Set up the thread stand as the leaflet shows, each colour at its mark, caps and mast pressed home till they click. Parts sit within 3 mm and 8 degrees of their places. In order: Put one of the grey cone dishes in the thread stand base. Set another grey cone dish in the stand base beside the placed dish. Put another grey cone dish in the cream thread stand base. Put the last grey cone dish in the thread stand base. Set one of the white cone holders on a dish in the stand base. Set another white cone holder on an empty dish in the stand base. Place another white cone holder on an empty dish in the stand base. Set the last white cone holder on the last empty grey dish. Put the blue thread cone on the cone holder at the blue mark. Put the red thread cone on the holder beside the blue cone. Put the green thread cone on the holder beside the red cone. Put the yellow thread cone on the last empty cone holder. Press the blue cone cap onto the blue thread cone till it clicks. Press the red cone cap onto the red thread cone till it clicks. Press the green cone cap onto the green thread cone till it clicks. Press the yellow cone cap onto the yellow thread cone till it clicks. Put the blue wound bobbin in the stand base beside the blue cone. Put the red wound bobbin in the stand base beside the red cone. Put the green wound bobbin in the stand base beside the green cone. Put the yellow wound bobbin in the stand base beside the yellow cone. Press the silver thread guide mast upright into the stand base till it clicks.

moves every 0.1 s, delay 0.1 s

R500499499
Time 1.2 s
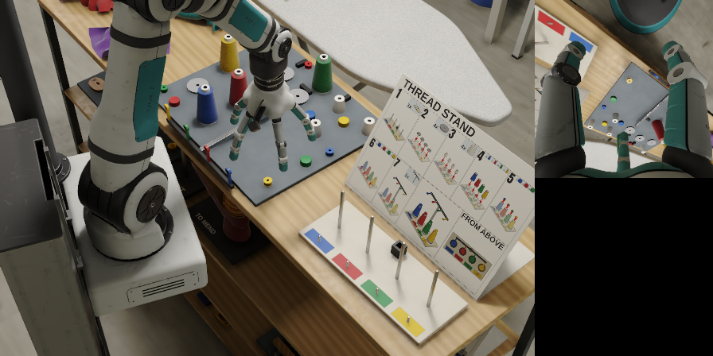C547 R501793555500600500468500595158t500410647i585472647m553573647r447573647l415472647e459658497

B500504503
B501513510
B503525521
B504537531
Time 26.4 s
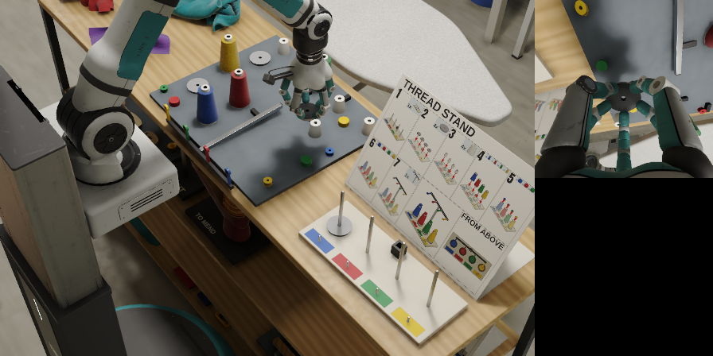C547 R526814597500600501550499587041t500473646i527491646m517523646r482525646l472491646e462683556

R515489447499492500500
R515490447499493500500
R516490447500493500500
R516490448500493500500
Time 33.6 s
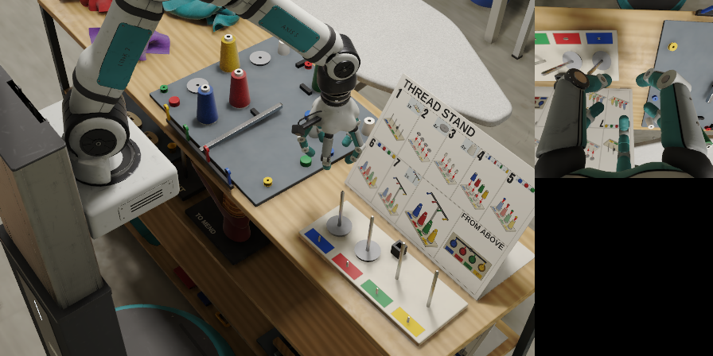C547 R532803560500600499526501597068t500458647i540487647m524534647r475534647l460487647e455675540

R470505545
R469504545
R469505544
R468505543
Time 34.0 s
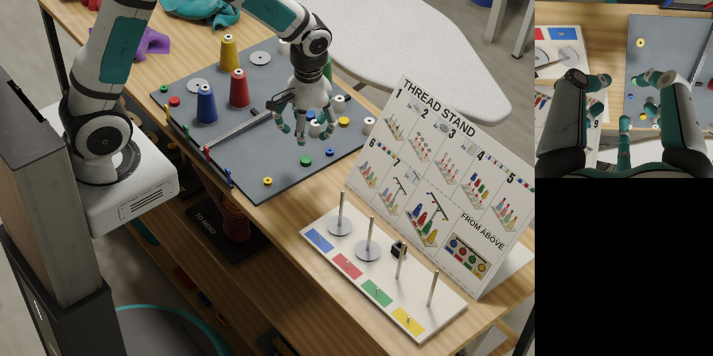C547 R520805577500600499526501597068t500458647i540487647m524534647r475534647l460487647e451675544

R468505543
R467505543
R467505543
R467504542
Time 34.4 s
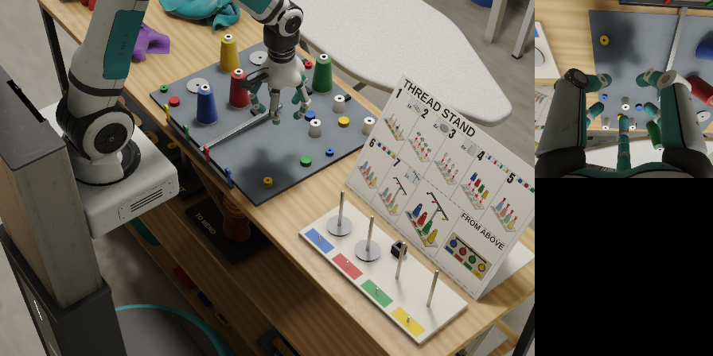C547 R505808598500600499526501597068t500458647i540487647m524534647r475534647l460487647e447675553

R467504542
R466505541
R465505541
R465504541
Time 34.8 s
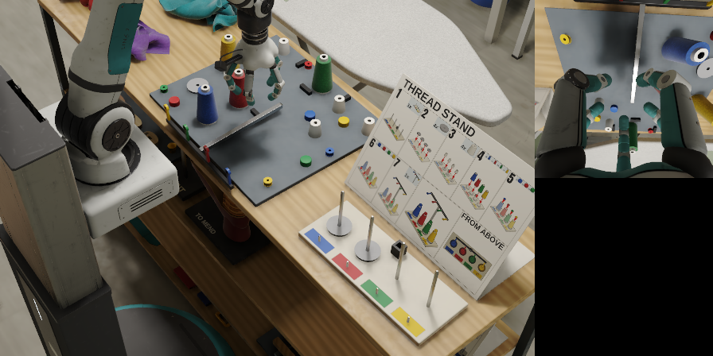C547 R492810615500600499526501597068t500458647i540487647m524534647r475534647l460487647e445677559

R465505540
R465506540
R465508539
R464511538501499500500
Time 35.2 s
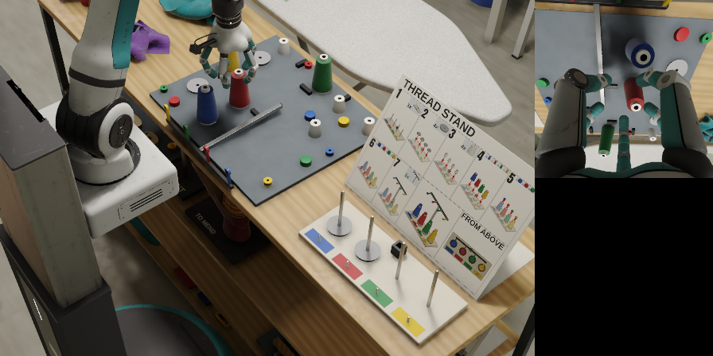C547 R477813633500600499526501597068t500458647i540487647m524534647r475534647l460487647e441680568

R464514537
R466519535
R469525532
R476529524
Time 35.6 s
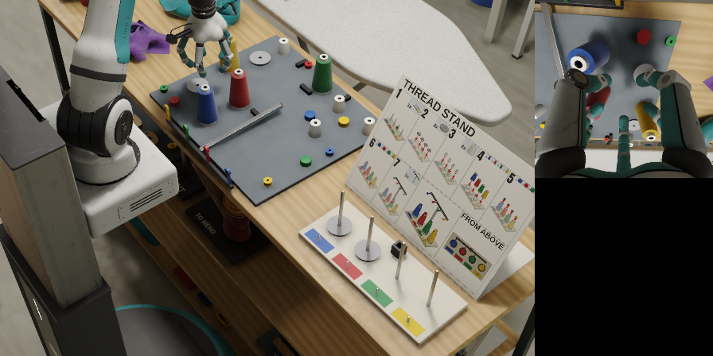C547 R462819649501600499525501597068t500458647i540487647m524534647r475534647l460487647e437686580

R484530516
R492524507
R496515502
R499506499
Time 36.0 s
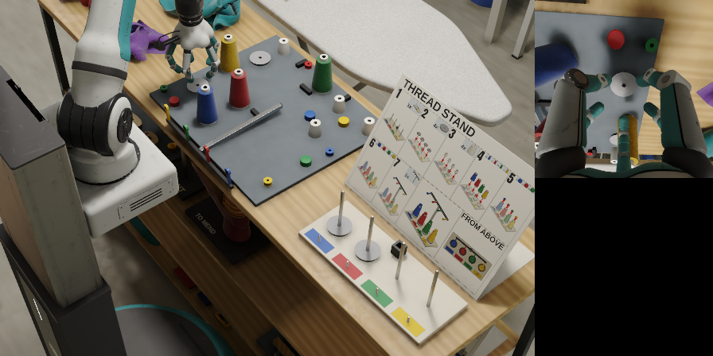C547 R454832657500600499525501597068t500458647i540487647m524534647r475534647l460487647e436694590

hold
hold
hold
hold
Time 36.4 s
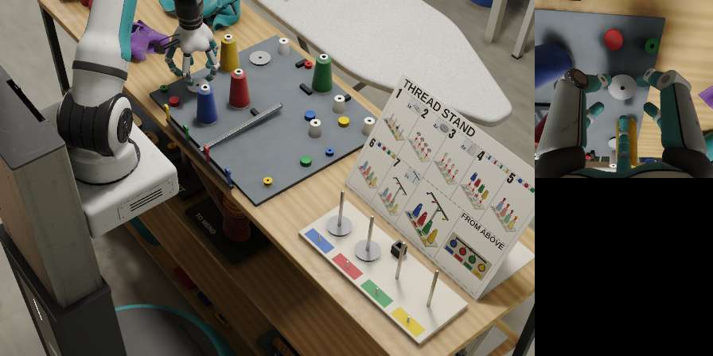C547 R454833657500600500525500597068t500458647i540487647m524534647r475534647l460487647e436695591

hold
R500499498
R501499498
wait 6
R500505498
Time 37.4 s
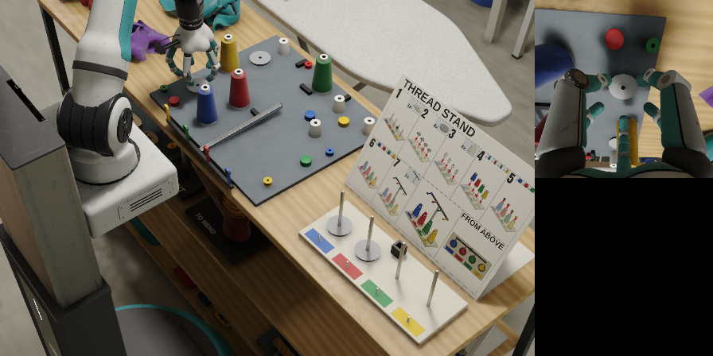C547 R454833657500600500525500597068t500458647i540487647m524534647r475534647l460487647e436695591

R500512498
R500517498
R500518498
R500515498
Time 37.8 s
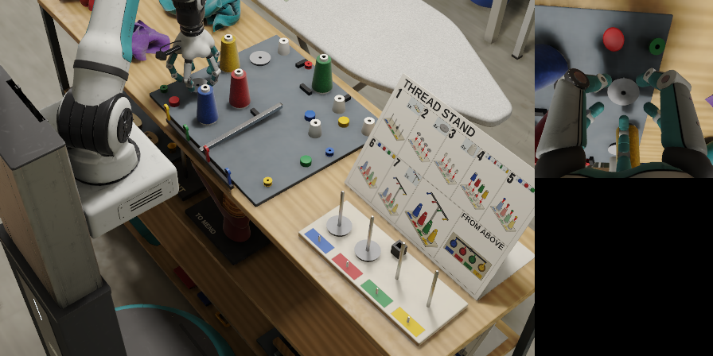C547 R454839657500600500525500597068t500458647i540487647m524534647r475534647l460487647e437698593

R500510499
R500505499
hold
hold
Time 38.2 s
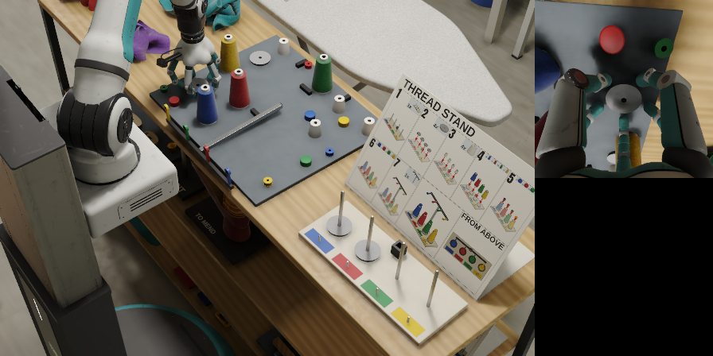C547 R454843657500600500525500597068t500458647i540487647m524534647r475534647l460487647e438701596

Rt500502500i498500500m499498500r501498500l502501500
Rt500506500i495502500m497496500r503495500l505502500
Rt500509500i492503500m495493500r505493500l508503500
Rt500511500i490503500m494491500r506491500l510503500
Rt500511500i489503500m493490500r507491500l511503500
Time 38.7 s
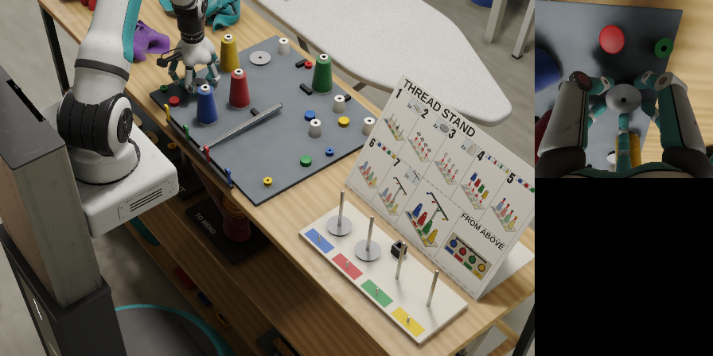C547 R454843657500600500525500597056t500465647i535489647m521530647r479529647l465489647e438701596

Rt500501500i495501500m497496500r501500500l505502500
Rt500505498i495502498m497496498r504495497l504501498
Rt500508496i491503496m495493496r506491495l508502496
hold
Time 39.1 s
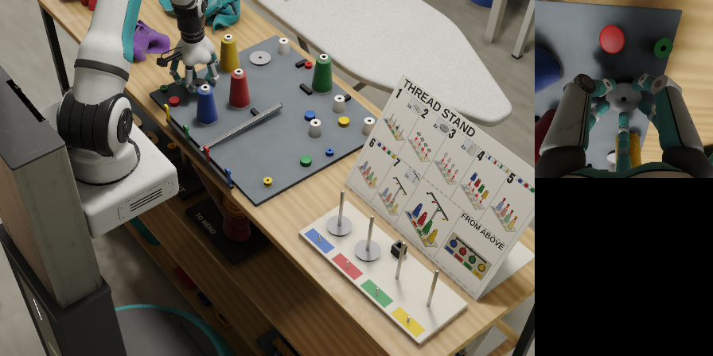C547 R454843657500600500525500597049t500468647i531490647m519526647r480527647l470490647e438700595

Rl507502497
Rt500504499i493503497m497495498r505494498l506502498
Ri492503496m496494497r506493497l508502497
Rt500505498i491505496m495493497r507492497l509502497
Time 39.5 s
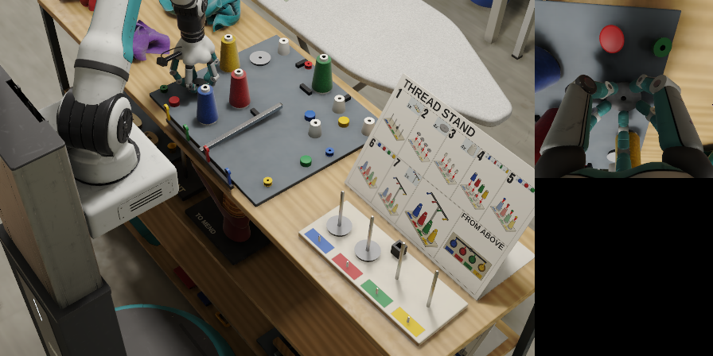C547 R454843657500600500525500597041t500473646i528489646m516523645r482524646l472491646e438700595

R499500498t500506497i490505496m495492496r507491496l510503496
R499492498t500507497i489506495m494491495r508490495l511503495
R501482497t500508497i488507495m493490495r509489495l512503495
R504465493t500509496i487507494m493489494r510488494l514503494
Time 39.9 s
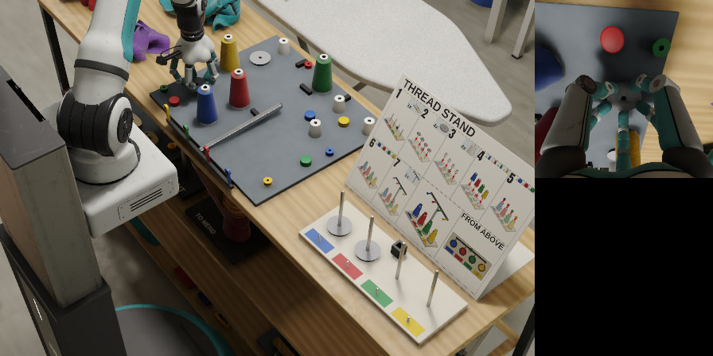C547 R454841657500600500525500597041t500473645i527488646m516523646r482524646l472492646e437700595

R509454486i486508493m492488493r510487493l515504493
R516452477t500510496i485508493m491487493r511486492l516504493
R522459468t500511495i484509492m491486492r512485491l517504492
R527467462t500512494i483509491m490485491r512484490l518505491
